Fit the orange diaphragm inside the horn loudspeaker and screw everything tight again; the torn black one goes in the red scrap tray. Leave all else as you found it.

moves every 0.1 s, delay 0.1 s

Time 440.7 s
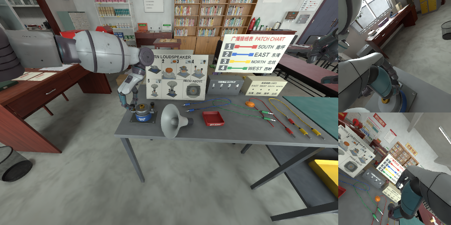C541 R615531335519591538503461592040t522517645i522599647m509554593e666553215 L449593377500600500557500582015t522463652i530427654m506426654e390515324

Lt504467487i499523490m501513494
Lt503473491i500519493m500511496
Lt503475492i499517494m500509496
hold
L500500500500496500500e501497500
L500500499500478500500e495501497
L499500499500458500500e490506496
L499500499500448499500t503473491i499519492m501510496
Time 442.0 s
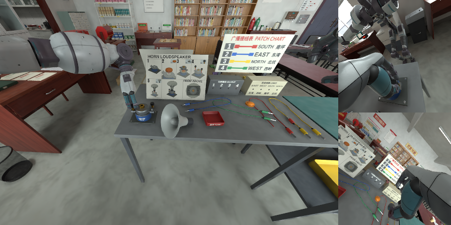C541 R615531335519591538503461592040t522517645i522599647m509554593e666553214 L448593376499600500452499588013t521461652i532429653m505427654e375518316

L500500499501446499500e457499461
L500500500501447499500
L499500500501451499500e464496460
L499500501501454498500
L499500500502459499500e479488470
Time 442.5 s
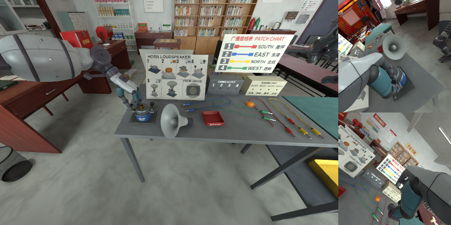C541 R615531335519591538503461592040t522517645i522599647m509554593e666553215 L449593375499600499400499510014t522462652i526428654m505427654e355517298

L498500500502466499500
L498500500501471499500t503465485i503525489
L498500500501472500500e492493486
L498500499501472501500e492501489
L498500499501472500500e492508491
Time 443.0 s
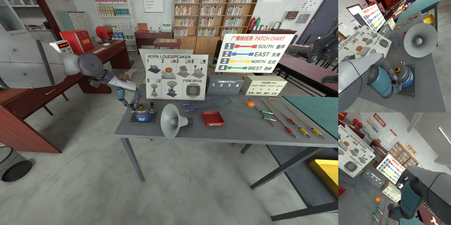C541 R615531335519591538503461592040t522517645i522599647m509554593e666553215 L450593375500600499414500449014t522461652i527427654m505426654e348511287

L498500498500472500500t502466486e494510494
L498500498500472501500e496513498
L498500498500470501500e498518502
L498500498500466501500e499523506
L498500498500464501500e504522512
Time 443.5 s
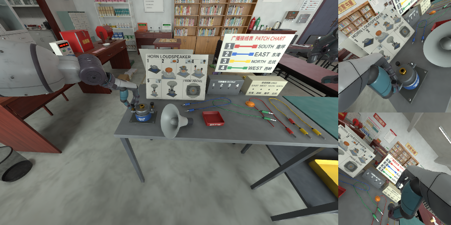C541 R615531335519591537503461592040t522517645i522599647m509554593e666553214 L450593376501600499452500412014t522461652i527427654m505426655e345517285

L498500498500460502500
L498500498500456502500
L498500498500452502500
L498500498499449502500t501467486m501515493e536492540
L498500498499447502500e544483542
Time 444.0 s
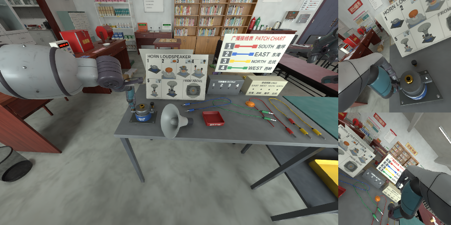C541 R615531335519591537503461592040t522517645i522599647m509554593e666553215 L450593377502600500526500403014t522461652i527427654m506426655e354521297

L498500497499446502500e546485540
L498500497498446502500e548487537
L498500497498446502500e547480531
L499500496498446502500t499482494i501513495m501507497e548472526
L499500496498446502500t500499500i500499500m500499500e542475520
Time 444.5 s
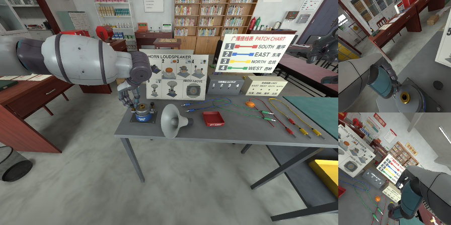C541 R615531335519591537503462592040t522517645i522599647m509554593e666553214 L450593377502600501595498469014t523461652i527427654m505427654e377514316

L500500497498458502500t499500500e530483513
L500500497498480501500t499500500i499499500m500499500
L500500497499507501500t499500500i499500500m500499500e503492499
L501500498499533500500t499501500i499500500m500499500
L502500497499549500500t499504499i500496500m500494500e478492484
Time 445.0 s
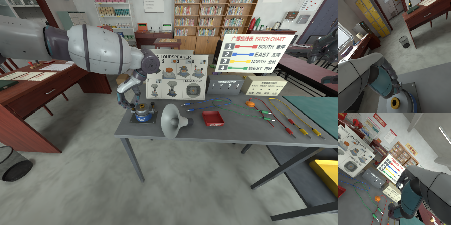C541 R615531335519591537503461592040t522517645i522599647m509554593e666553214 L449593377501600501598499521018t524463653i527424654m505425654e389505321

L502500498500554500500t498505500i501494500m500493500
L502500498501555499500t498504500i502494499m501495500e457508473
L501500498501554499500t499500501i503496500e450521469
L500500498501554499500i502499500
L499500498501555499500i501501500
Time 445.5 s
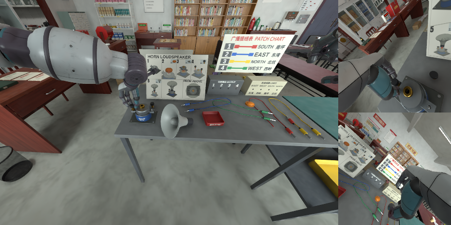C541 R615531335519591538503461592040t522517645i522599647m509554593e666553215 L450593377500600499574499433030t522468653i529416654m506418654e371507310

L500500497501553499500i500502500e455516458
L500499498501549498500
L500499498501545498500
L498500499501541498500e475514471
L498500500501537498500
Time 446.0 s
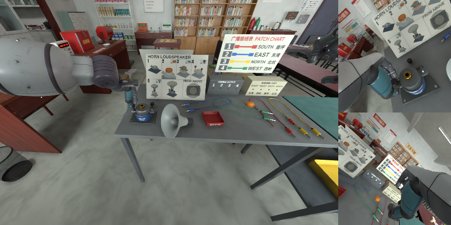C541 R615531335519591538503461592040t522517645i522599647m509554593e666553215 L450593376499600499491499400028t522467653i530418654m506418654e350516292

L499500499500535498500e489504485
L499501499500534499500
L499500500500532499500e494513495
L499500501500531499500
L498500501500532499500e499522504
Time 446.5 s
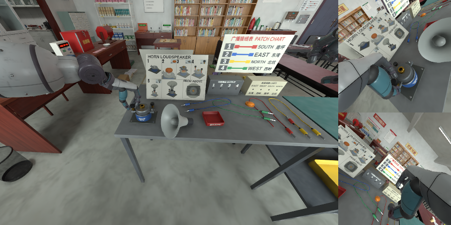C541 R615531335519591538503461592040t522517645i522599647m509554593e666553215 L450593375499600500433499426028t522467653i530418654m506418654e345520285

Re500501500 L499500501500533499500e502527508
L498501500500534499500
L499501500500536499500
L499501500499540500500
L499501501499544500500
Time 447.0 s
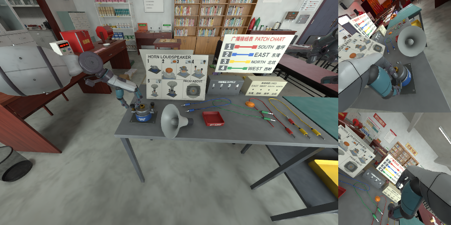C541 R615531335519591538503461592040t522517645i522599647m509554593e666553215 L449593375500600501403500477028t522467653i530418654m506418654e347530290

L499500502499549500500e530503536
L499501502499552500500
L500500502500554501500e541500541
L501501501500555501500e544496540
L501500501500555502500e545490537
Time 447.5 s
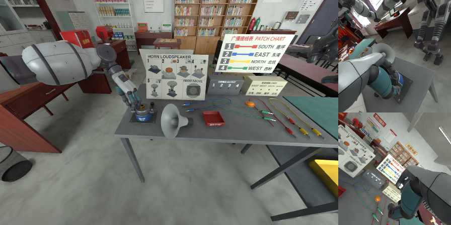C541 R615531335519591537503461592040t522517645i522599647m509554593e666553215 L448593376501600501421501562028t522467653i530418654m506418654e363532308

L500500502499555502500
L501499502499554502500e539487526
L501501501500554502500t500498500m500501500e537468521
L502499501501555502500t500495500i500504500m500505500e533458514
L501498501500552502500i500508500e526465509
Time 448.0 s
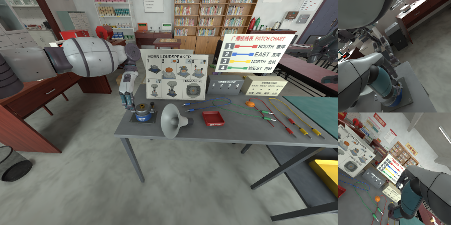C541 R615531335519591537503461592040t522517645i522599647m509554593e666553215 L449593376502600500509500600028t522466653i530418654m506418654e383525322

L500499500500535502500t499495500i500504500m500505500
Lt499500500i500505500m500505500
L499501500500503501500t500494498i500503499m500501499
Lt501478493i500513496m500505498
L501500500500498501500t503470489i499516493m500507496
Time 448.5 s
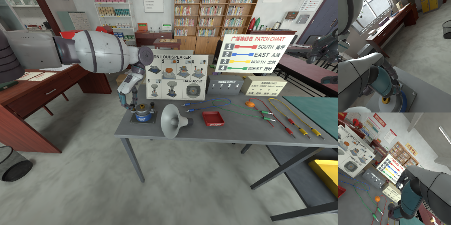C541 R615531335519591538503461592040t522517645i522599647m509554593e666553215 L449593377501600500557500582018t522464654i530425655m506425654e389516324

L500500499500480500500t503467488i499518493m500509496e498500499
Re501499498 L499500498500460500500t504465486i499520492m501510496
L499500498500449500500t504463484i499523490m501511495
L499500497500446500500e474510487
L499500497500446499500e468505481
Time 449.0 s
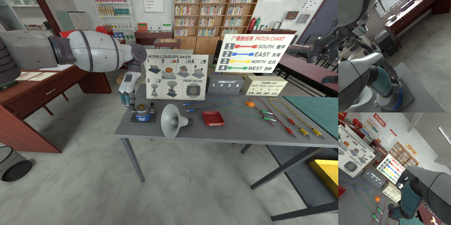C541 R615531335519591538503461592040t522517645i522599647m509554593e666552214 L449593377499600501511500599014t522460653i530426654m506425654e386517322

L500500498500447499500
L500500498500446499500e460503471
L500500498500446499500
L500500498501446499500e457501462
L500500498501447499500e459497459
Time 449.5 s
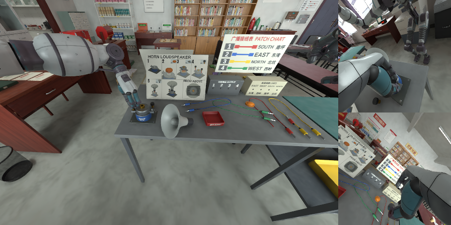C541 R615531335519591538503461592040t522517645i522599647m509554593e666553214 L449593376498600500423499563014t522460653i528426654m505425653e367519310

L501501498501450498500
L501501499501454498500e471495465
L500501499501459499500
L500501499501465499500e485489477
L500501499501470500500
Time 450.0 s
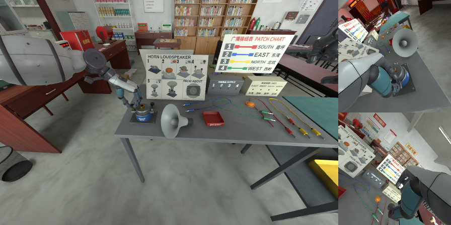C541 R615531335519591538503461592040t522517645i522599647m509554593e666553215 L449593376499600499402499480014t522460652i528426654m505425653e351516293

L500501499501471500500
L500501499501471500500e492496487
L500501499501472500500e493505491
L500501499501472501500e494511495
L500501499500472501500e495517499
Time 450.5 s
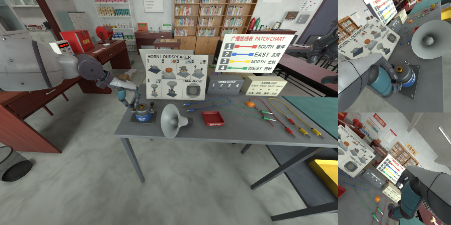C541 R615531335519591538503461592040t522517645i522599647m509554593e666553215 L450593376500600499427500432014t522459652i528425654m505425653e346512286

L500501499500469501500e497521503
L500501499501466501500e502520508
L499501499501464501500
L499501499500460501500t503465485
L499501500500456502500
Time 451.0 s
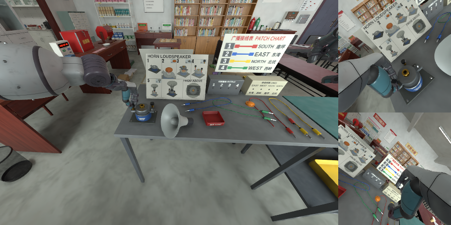C541 R615531335519591537503461592040t522517645i522599647m509554593e666553215 L450592376501600499477500403014t522459652i528424654m505424654e347520288

L499501500500452502500e534488538
L499502500500448502500
L498502500499447502500e546488543
L498502499499446502500
L498502499499446502500e546496537
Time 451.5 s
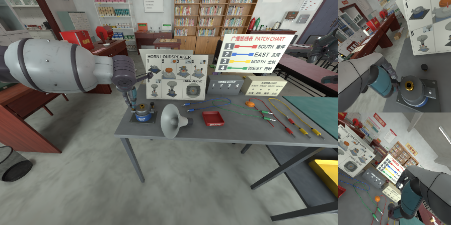C541 R615531335519591537503461592040t522517645i522599647m509554593e666553215 L450593377502600500562499422014t522459652i528425654m505425653e363516306

L498502499498446502500t502467487e546485531
L498502498498447502500t501483495i501512496m501505498e546475525
L498502498498447502500t500499500i500499500m500499500e542477520
L498502498498460502500t500500499e530484513
L499502498498481502500t499500499i499499500m500499500
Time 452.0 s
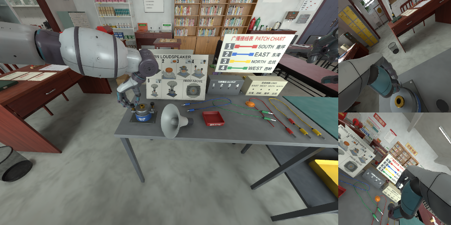C541 R615531335519591537503461592040t522517645i522599647m509554593e666553215 L449593377501600501600499509016t523461653i529425654m506424653e386508320

L499502498499509501500t499500499i499499500m500499500
L500501498499535500500t499500500i499499500m500498500e485495490
L501501498500550500500t499503500i499496500m500496500e476491483
L501501498500554500500i500496500
L501501497500555500500t498503500m500498500
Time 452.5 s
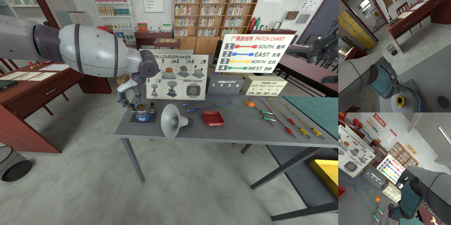C541 R615531335519591538503461592040t522517645i522599647m509554593e666553215 L450593377500600500599500484021t524463652i528421654m505422653e384504318

L501501498500555499500t498502500i501500500e450520468
L500501498500555499500t498502500i500502500
L499501498501554499500
L499500498501552498500t499501500
L500499498501549498500t501499500e461515460
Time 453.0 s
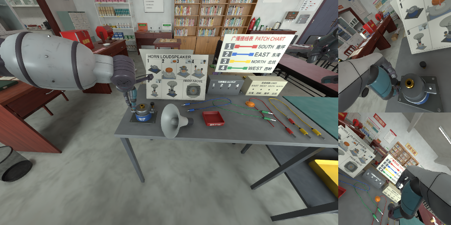C541 R615531335519591538503461592040t522517645i522599647m509554593e666553214 L450593376499600499540499408026t521466652i528419654m505420653e361511302

L499499498501545498500i500502499
L499499499501540498500
L499500499500537498500i500502499
L499500499500535498500i500502500e490504486
L498500499500533499500
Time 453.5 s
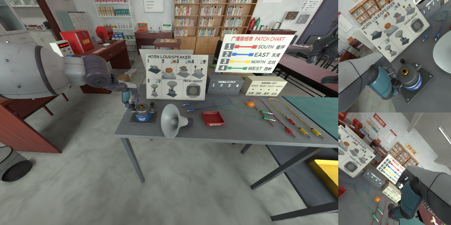C541 R615531335519591538503461592040t522517645i522599647m509554593e666553214 L450593375499600499462499407025t522465652i528420654m505419653e346518287

L499499500500532499500e495512496
L500500500500531498500i501503499e497521501
L501501499499532498500e500525506
L501501497499533499500e503524510
L499500499499534500500
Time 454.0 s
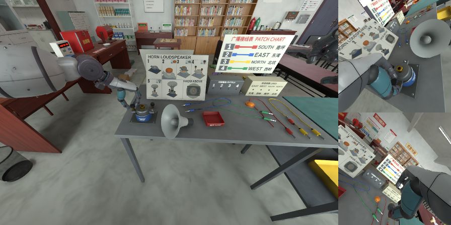C541 R615531335519591538503461592040t522517645i522599647m509554593e666553214 L450594376500600500417500444024t522465652i528421654m505419653e345525286

L498500501499536500500
L499501501499540500500t500501500i500499501
L499501500499544500500i500498501
L499500501499549500500e532504538
L499500502499553500500i501498500m500499500
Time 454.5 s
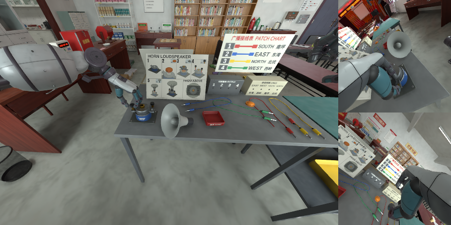C541 R615531335519591538503461592040t522517645i522599647m509554593e666553215 L449593375500600501401500512025t522466652i528421654m505420653e352531297

L500500502499554501500t499500501m500499501e542498541
L500502502499554502500i501498500e545493540
L500500502499554502500t499500501m500499501e544490535
L500500501499554502500
L501500502500554502500e539487526
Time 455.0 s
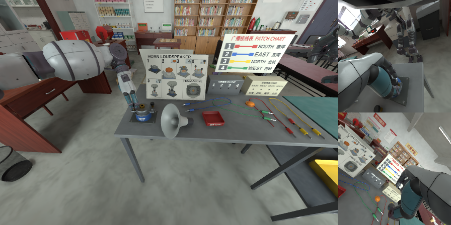C541 R615531335519591537503461592040t522517645i522599647m509554593e666553215 L448593376502600501455500589027t521466653i530418654m505419654e372530316

L501501502500554503500t500498500m500502500e537467520
L501499501500554503500t500494500i500504500m500505500e533456513
L500498500500551502500i500507500e523465507
L499498500500532502500t500499500i500509500m500505500
Lt500500499i500504500m500505500
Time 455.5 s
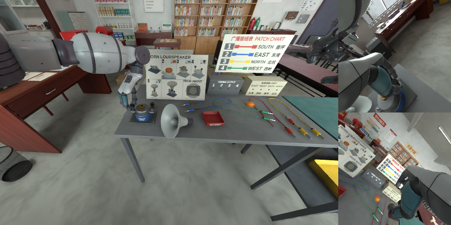C541 R615531335519591537503461592040t522517645i522599647m509554593e666553215 L449593377502600499549500587022t522464654i530421654m505422655e388517324

L499500500501502502500t500490498i500503499m500502499
Lt502474492i500511495m501505497
Lt504461485i500519492m501509495
L499500500500496501500t505459483i499523491m501511495
L498499499500478500500i499523491m501512495e496504499
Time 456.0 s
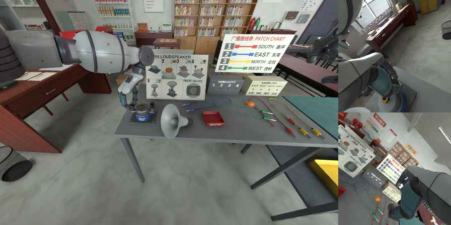C541 R615531335519591537503461592040t522517645i522599647m509554593e666553215 L449593377500600500557500582015t522461653i530425654m506426654e389516324

L498499498500458500500e489505495
L498500498500448500500
L498500497500446500500e473507485
L498500497500446500500
L498500497500446499500t506462484i498521491m500511495e462504475
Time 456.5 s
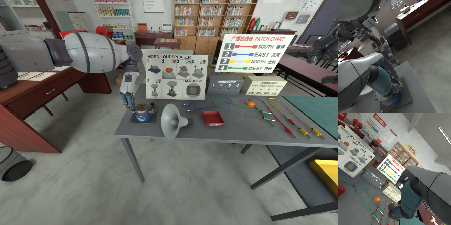C541 R615531335519591538503461592040t522517645i522599647m509554593e666553214 L449593376499600500490499600014t521461653i531426654m506426654e383518321

L499500497500446499500
L499500497500445499500t506464485i499520492e456501464
L499499497501445499500
L500499497501447499500m501510496e459498459
L500499497501451498500e465495461
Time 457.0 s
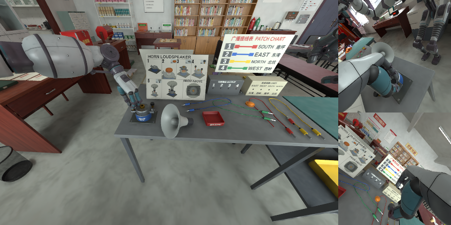C541 R615531335519591538503461592040t522517645i522599647m509554593e666553214 L449593376498600500411498545014t520461653i531426654m506426654e362519305

L500499497501454498500
L500499497501459499500t507465486e478491470
L501499497501465499500
L501499497501469499500e490488482
L501499497501471499500
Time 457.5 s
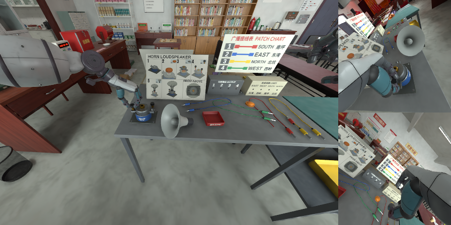C541 R615531335519591538503461592040t522517645i522599647m509554593e666553214 L449593376499600500405499468014t520460653i531425654m506425654e349515290

L501500497500472500500e493497489
L501500498500472500500e493507492
L501500498500471500500t509466487i498519492e494512495
L501500498500471501500e495517499
L501500498500468501500e497520503
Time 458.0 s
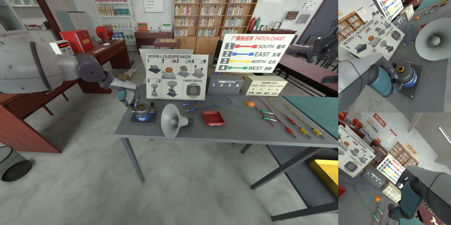C541 R615531335519591537503461592040t522517645i522599647m509554593e666553215 L449593376500600499435500424014t520460653i531425654m506424654e346514285

L501500498501465501500e501521508
L501500499501463501500e507522515
L502500499500459501500t506469487i499523491
L502500500500454501500
L501500500500449501500
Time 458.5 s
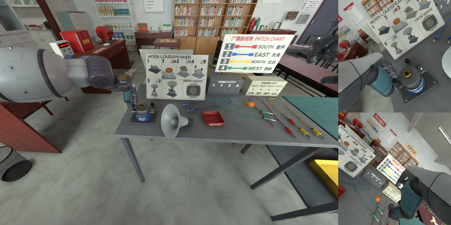C541 R615531335519591537503461592040t522517645i522599647m509554593e666553215 L450593376501600499494499400014t523458653i531423654m506425654e348524291

L501500500500447502500t505468487e539492543
L501500501500446502500e546485544
L500500501499446502500e548486541
L500500501499446502500e549479536
L499500501499446502500t503472489i498520492m500509496e552464530
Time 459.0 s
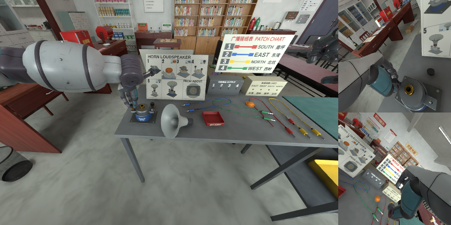C541 R615531335519591537503461592040t522517645i522599647m509554593e666553215 L450593376502600500579499438014t525459653i531423654m506426654e368520311

L498500501499446502500t501488496i499509497m500504498e549464524
L498500501499447502500t499500500i501500500m500499500e541477519
L498499500499464502500i501499500
L499499500t500499500i500499500m500498500
L499500500499515501500t501499499i499499500e498494497
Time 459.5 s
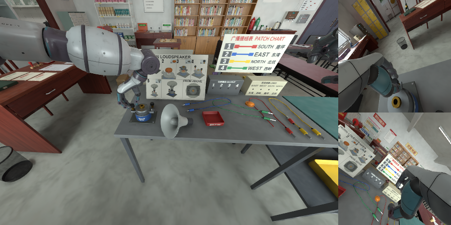C541 R615531335519591537503461592040t522517645i522599647m509554593e666553215 L449593377500600501597500523018t524462654i532422654m506425654e388507321

L500500500499539500500t501500499i500497500m500497500
L501500499500551500500t500505499i500494500m500494500
L501500498500554500500t497505499i499495500
L500500498500555499500t496505500i499498501m500497501
L501500498501555499500t497501500i499501500
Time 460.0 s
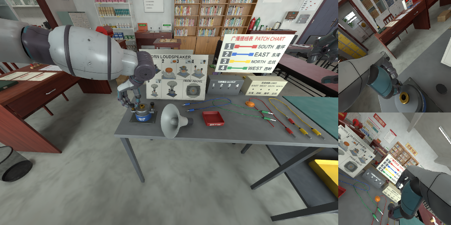C541 R615531335519591538503461592040t522517645i522599647m509554593e666553215 L450593377499600499592500461027t524466653i531417654m506419654e379505315

L501500498501554498500e446529462
L500500498501554498500
L498500498501552498500
L499499498501550498500m500499500e463516460
L500498499501545498500
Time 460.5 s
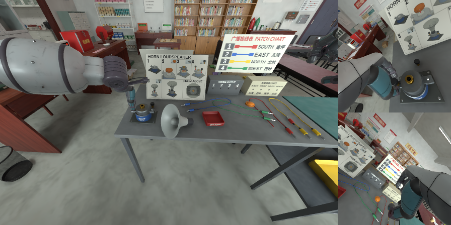C541 R615531335519591538503461592040t522517645i522599647m509554593e666553214 L450593376498600499518499402028t521467653i530418654m506418655e355516297

L500498499501540498500
L499499499500536498500e486506481
L498500500500534498500
L499499500500533498500
L500499499500532498500
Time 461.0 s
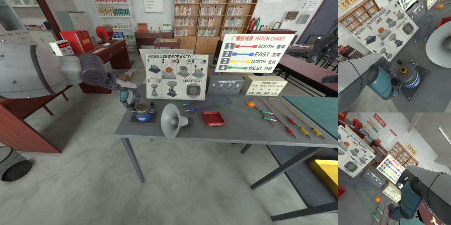C541 R615531335519591538503461592040t522517645i522599647m509554593e666553215 L449592375498600500448499415029t521467653i529417654m506417655e345520286

L502500499500531498500
L500500500500532499500e502517507
L499500501499533499500e504522512
L498501501499533500500
L498500501499537500500
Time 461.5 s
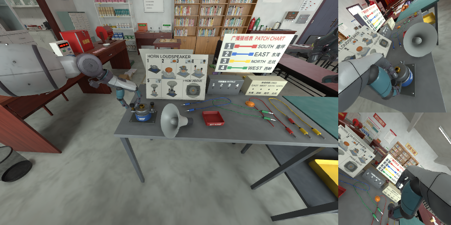C541 R615531335519591538503461592040t522517645i522599647m509554593e666553215 L449592375499600500409500459029t521467653i530418654m506417655e345527288

L499500500499542500500
L500500501499545500500e527505534
L499500502499549500500
L499500502499553501500e539501541
L499502501499554501500
